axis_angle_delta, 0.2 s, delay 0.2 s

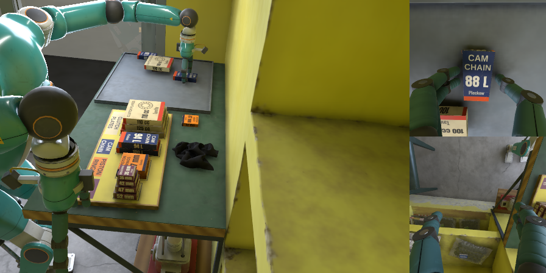R 340 -522 164, 0 -1 -100, 0 100 -1, 126, tips 0 -75 146, 12 74 147, -12 74 147. L 598 399 27, 0 0 -100, -21 -98 0, 63, tips 0 41 146, 12 -40 147, -12 -40 146. Base. Camera 480 -931 654, 14 81 -57, 99 -11 9

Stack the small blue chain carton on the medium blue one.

right position: 0.0 0.0 0.0; index: 0.0 0.0 0.0; middle: 0.0 0.0 0.0
left position: 0.0 0.0 0.0; gripper: 3.2; thumb: 0.0 -1.2 0.0; index: 0.0 1.2 0.0; middle: 0.0 1.2 0.0
base: 0.0 0.0 0.0
